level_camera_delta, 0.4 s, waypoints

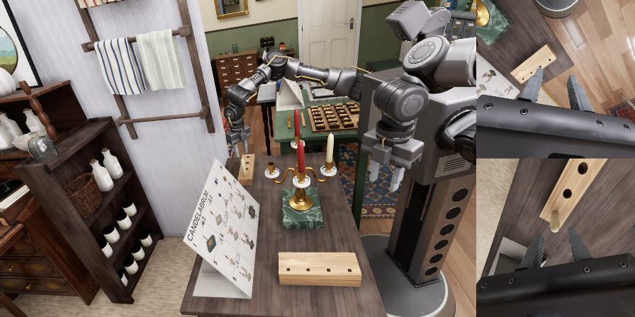R -78 604 1060, 0 100 0, 79 0 61, 40. L 294 419 504, 0 100 3, 56 2 -83, 41. Base. Camera 780, -8 51 85, 99 15 0

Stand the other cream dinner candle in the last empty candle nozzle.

R499563499500500500500 L500500500
